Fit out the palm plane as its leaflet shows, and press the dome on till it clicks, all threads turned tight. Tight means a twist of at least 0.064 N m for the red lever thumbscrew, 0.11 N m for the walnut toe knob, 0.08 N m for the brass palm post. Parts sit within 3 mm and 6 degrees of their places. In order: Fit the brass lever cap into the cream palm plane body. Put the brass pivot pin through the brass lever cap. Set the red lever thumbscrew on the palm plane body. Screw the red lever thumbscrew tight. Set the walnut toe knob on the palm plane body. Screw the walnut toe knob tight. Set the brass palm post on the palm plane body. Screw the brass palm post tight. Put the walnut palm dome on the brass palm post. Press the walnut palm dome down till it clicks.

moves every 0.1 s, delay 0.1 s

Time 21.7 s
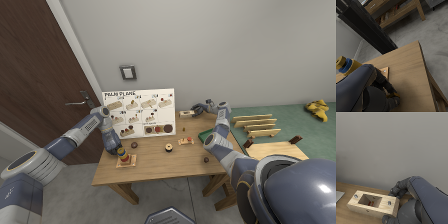C543 R548647407433574496493499600032t515525624i523572625m506573625r490540561l479541555e553606313 L422648330500600500453500588000t515461624i516446626m506456572r490460564l479461558e402583283 E483543

Rr500501497l500500498 L500500498m500500497r500500497l501499498
Lm500500497r500500497l500500498
Rr500501498l500501498
R500496498 L500498498m500500497r500500497l500500498
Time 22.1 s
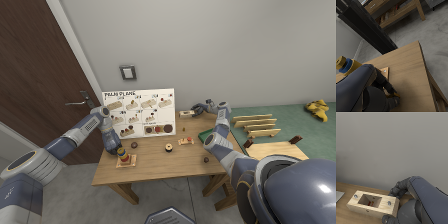C543 R548647407433574496493499600032t515525624i523572625m507572625r490541558l479541553e553606313 L422648330500600500453500588000t515461624i516446626m506456569r490460561l479460555e402583283 E483543

R500492498r500501498 L500494498
R500484497 L500487499
R500475494 L500479499t502487495i502512495m500500497r499499498l500499498
R503464488 L500468498e493483500
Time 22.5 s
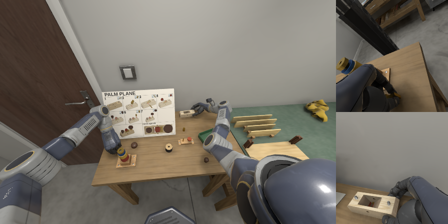C543 R548642406433575496494499600032t515525624i523572625m507572625r490542556l478541551e552606312 L422644330500600500453500588000t515461624i516447626m506456566r491460558l479460553e400581282 E483543

R505456481 L500459498e491472503
R506453477e500504496 L500451498m500499498r500499499l500499499e491463504
R506454478500499501500 L500447499e493456503
R505465483 L500448499e497451504
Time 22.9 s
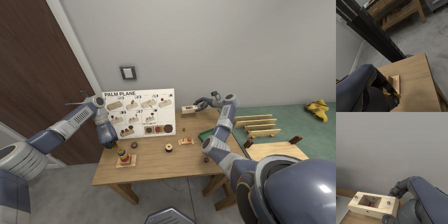C543 R551624398434575497494499600032t515525624i523572625m507572625r490542556l478541551e551609311 L422625330500600500453500588000t515461624i516447625m506455563r490459557l478459551e395566283 E483543

R503478489e501496501 L500454499r500498499e501452503
R501490494e501499502 L500467499e504464502
L500481499e505478502
L499491499
